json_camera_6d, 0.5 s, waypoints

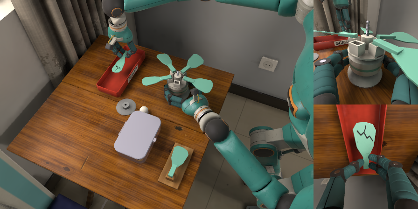R -122 -194 1046, 4 47 88, -92 -34 22, 9, tips 0 -12 145, 12 14 146, -12 13 147. L 76 -69 982, -46 -63 62, 88 -41 23, 69, tips 0 43 145, 12 -42 146, -12 -42 146. Base. Camera 1451, -4 -57 -82
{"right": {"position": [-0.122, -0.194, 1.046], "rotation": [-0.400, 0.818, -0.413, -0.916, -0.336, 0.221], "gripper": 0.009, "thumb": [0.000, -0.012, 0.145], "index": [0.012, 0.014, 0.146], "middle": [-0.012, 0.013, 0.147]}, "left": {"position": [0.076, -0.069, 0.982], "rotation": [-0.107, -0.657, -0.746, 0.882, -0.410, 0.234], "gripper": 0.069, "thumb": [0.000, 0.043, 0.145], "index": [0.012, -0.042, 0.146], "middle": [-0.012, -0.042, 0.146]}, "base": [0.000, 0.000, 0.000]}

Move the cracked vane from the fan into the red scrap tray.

{"right": {"position": [-0.116, -0.171, 1.077], "rotation": [-0.399, 0.806, -0.438, -0.917, -0.361, 0.171], "gripper": 0.000, "thumb": [0.000, 0.001, 0.140], "index": [0.012, 0.004, 0.143], "middle": [-0.012, 0.000, 0.142]}, "left": {"position": [0.077, -0.069, 0.982], "rotation": [-0.106, -0.658, -0.746, 0.882, -0.409, 0.235], "gripper": 0.054, "thumb": [0.000, 0.005, 0.135], "index": [0.012, -0.010, 0.140], "middle": [-0.012, -0.010, 0.139]}, "base": [0.000, 0.000, 0.000]}
